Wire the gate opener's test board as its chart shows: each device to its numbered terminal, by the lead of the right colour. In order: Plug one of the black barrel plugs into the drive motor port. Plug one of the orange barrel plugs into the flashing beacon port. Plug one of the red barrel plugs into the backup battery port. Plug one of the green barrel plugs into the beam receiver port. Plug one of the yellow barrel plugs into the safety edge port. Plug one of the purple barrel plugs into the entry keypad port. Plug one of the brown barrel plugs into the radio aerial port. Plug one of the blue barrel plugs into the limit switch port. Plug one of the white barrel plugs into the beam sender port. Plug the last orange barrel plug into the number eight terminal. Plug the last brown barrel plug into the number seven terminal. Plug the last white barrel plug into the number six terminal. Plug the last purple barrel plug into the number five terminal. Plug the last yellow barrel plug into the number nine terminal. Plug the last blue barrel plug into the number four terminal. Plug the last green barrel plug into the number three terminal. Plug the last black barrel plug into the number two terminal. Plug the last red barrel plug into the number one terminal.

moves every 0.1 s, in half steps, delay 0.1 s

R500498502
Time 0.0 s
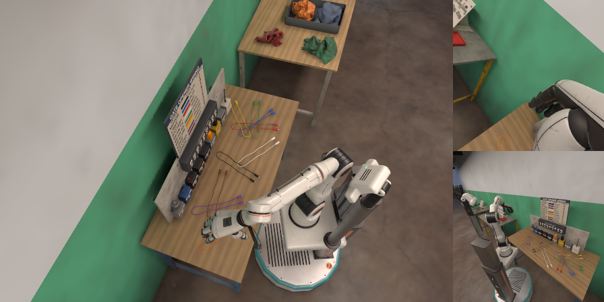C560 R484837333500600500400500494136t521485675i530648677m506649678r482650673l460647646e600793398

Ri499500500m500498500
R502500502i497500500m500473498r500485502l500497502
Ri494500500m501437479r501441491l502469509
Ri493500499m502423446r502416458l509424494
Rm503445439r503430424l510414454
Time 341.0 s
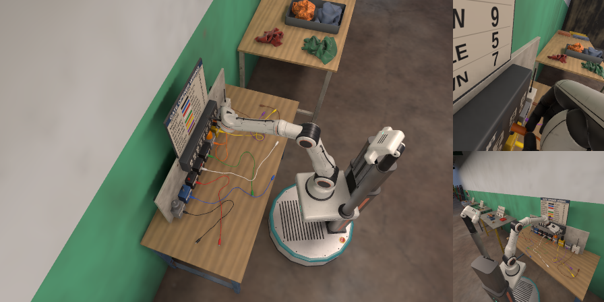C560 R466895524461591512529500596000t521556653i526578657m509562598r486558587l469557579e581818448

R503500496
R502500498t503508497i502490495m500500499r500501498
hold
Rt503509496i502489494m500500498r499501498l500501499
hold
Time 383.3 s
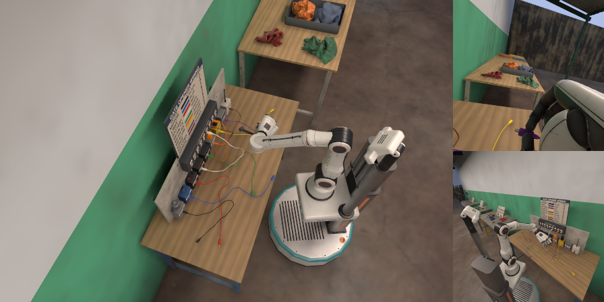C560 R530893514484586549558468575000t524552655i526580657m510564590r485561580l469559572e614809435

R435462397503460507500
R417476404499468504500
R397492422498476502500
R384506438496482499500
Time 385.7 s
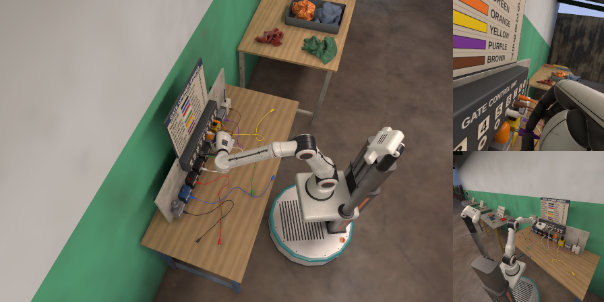C560 R462894489465583543533469589000t524552655i526580657m510564589r486561579l469559572e576820433

R487498504498504500500
R474498509496508499500
R471500511t501507497i501494497
R475498511t501508496i501493496
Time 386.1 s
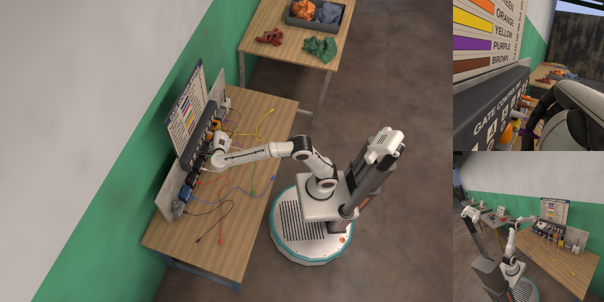C560 R458894490467584543537470588000t524552655i526580657m510564589r486561579l469559572e572822433

R482496509t502509496i502492496
R484498507t501505498i501495498
R489498506
R491498504
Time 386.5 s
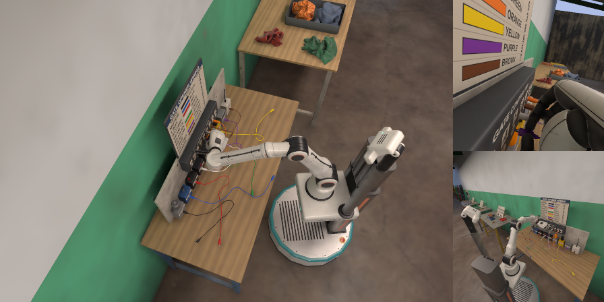C560 R453894492467584543537470588000t524552655i526580657m510564589r486561579l469559572e567825434

hold
Rt502506497i501494497
Rt502507497
Rt502508496i501492496
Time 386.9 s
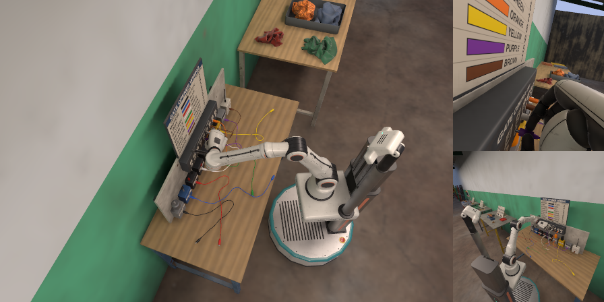C560 R452894492467584543537470588000t524552655i526580657m510564589r486561579l469559572e566825434

R500498502t502511495i502490495m500500501r500500501l501500501
R498496502t503515493i503486492
R494496501t503517492i503484491
R489496502
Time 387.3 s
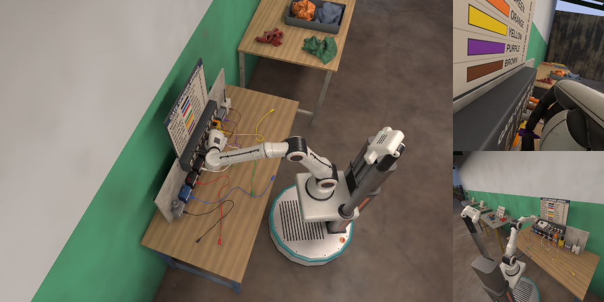C560 R452893492467584543537470588000t524552655i526580657m510564589r486561580l469559572e566825434

R487496504r500500499
R487496505
R484498507
R484498507
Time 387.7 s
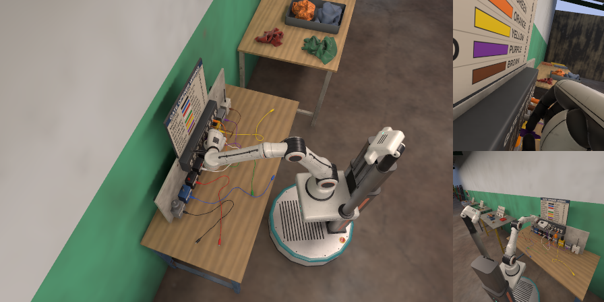C560 R451893493467584543537470588000t522553654i526580657m510564589r486561580l469559572e565827434

R489498506
R491498504
R489498504
hold
R493498503
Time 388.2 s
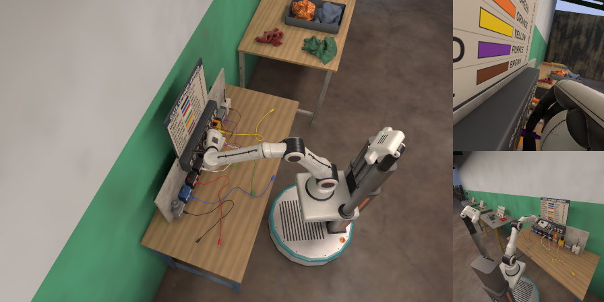C560 R450893493467584543537470588000t521553654i526580657m510564589r486561579l469559572e563827434

R498498502
R502498500
R504498499
R504498499
R504498499
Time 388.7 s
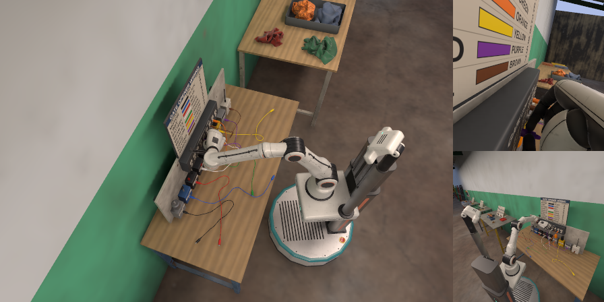C560 R450893493466584543536470588000t522553654i526580657m510564589r486561579l469559572e564827434

Rt504512494i503487493m500500499l500500499
Rt503508496i502491495r499501499
Rt503507497i502492496
Rl501500500
hold
R504496499
hold
Rt502509496i501491495
Rt502510495i501490494
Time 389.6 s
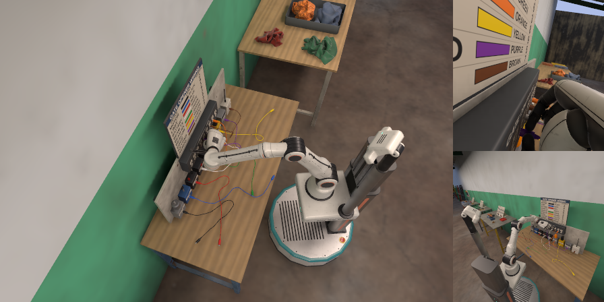C560 R450893493467584543536470588000t523552655i526580657m510564589r485562579l469559571e565826434

Rt502512494i502488493
Rt502514493i502487492
R502498498t503516492i503484491
R498496500t503517491i503484490
R496496501t503515492i503485491
R498498502t503516492i503484491
R500498500i503483490
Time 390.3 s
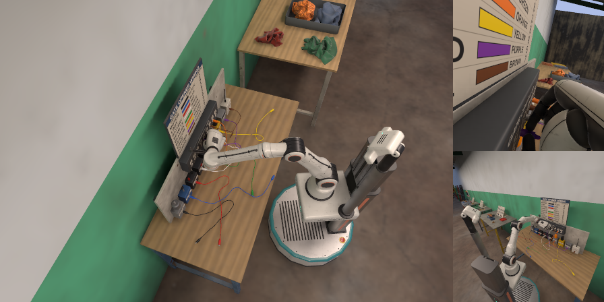C560 R450893493467584543537470588000t522553654i526580657m510564589r485562579l469559571e564827434

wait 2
R498496500t502508496i502491495
Rt500501500i500499500l500500501
Rt500499500i500501500l500500501
R500498500t501498500i500502500l501500500
Rt501497500i500502500l501500500
R504498501t500496500i500503500
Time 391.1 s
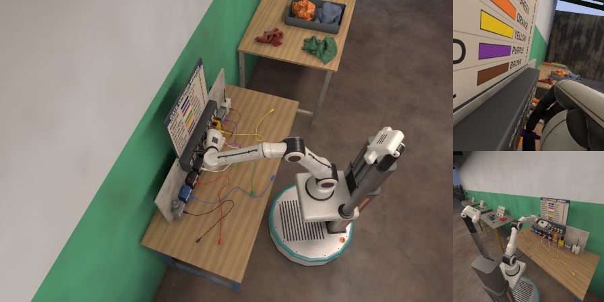C560 R449893493466584543536470588000t522552655i525582658m510564589r485562579l468559572e564827434

R506498499t501492500i499509499m500498506r501497504l501497503
R508496500t501492500i498510499m500497510r500498504l501498504
R515488497i499506499m499498512r500497509l501498508
R527478495500500502500t501498500m499500509r500499506l501499505
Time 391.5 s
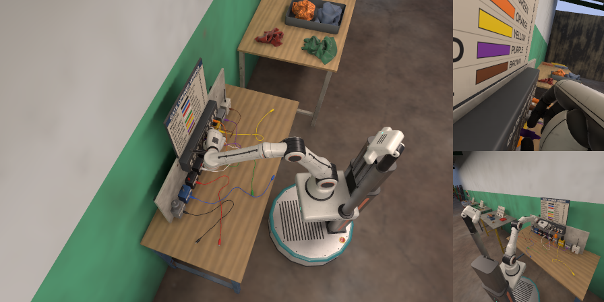C560 R450893493466584543536470588011t523544655i525590657m510562594r486559582l469557574e565826434

R552468504497506504500m499501506
R575462523495514507500t501500500r500500503l501498504
R594472549491530513500m500500503l501499505
R604486572489544516500r500500503l501500502
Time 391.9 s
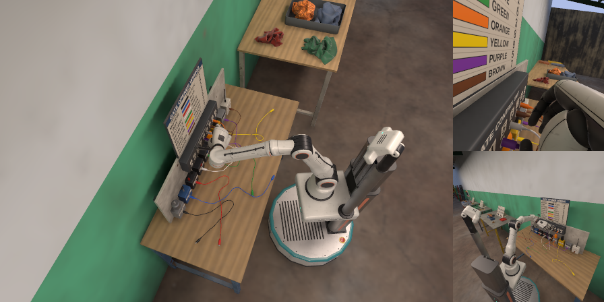C560 R460887494465584543541473587014t524542655i524592657m509562604r486558589l469555580e574821435

R603500586486552518500r500500503l500501502
R598510591487556516500
R596518593489558514500r500499502
R593524594491560515500
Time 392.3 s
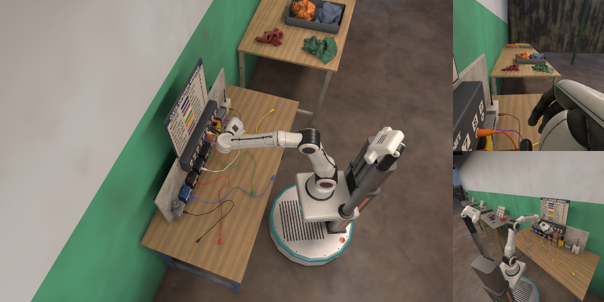C560 R483886512470583547573488568014t524542655i524592657m509561605r486558593l469555584e581817440

R591530596491562515500r500499501l501500500
R591538598493564513500
R587544595494562511500
R585552595494562509500
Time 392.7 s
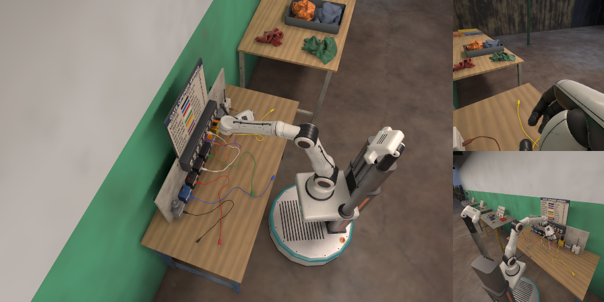C560 R503893532482584552596502530014t524542655i524592657m509561605r486557594l470556584e578820449

R578554589496560509500
R574560586496558509500
R574566586496556507500
R573574584497554505500
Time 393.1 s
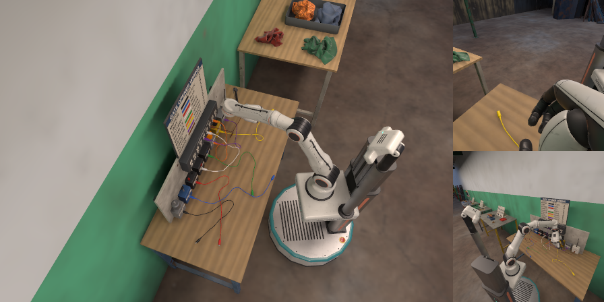C560 R521905553500585552598511483014t524542655i524592657m509561605r486557594l470556584e572828464

R568580579499552506500
R567586575499548506500
R562590568499540504500
R555590560499534504500
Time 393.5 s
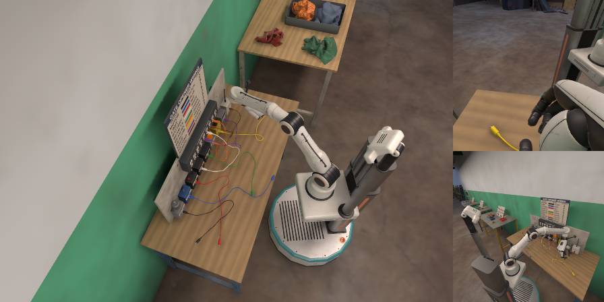C560 R537923570516587547583514446014t524542655i524592657m509561605r486557594l470556584e568843483

R544580547498524502500
R532564535498514500500
R522544523500506500500
R512526511500500500500
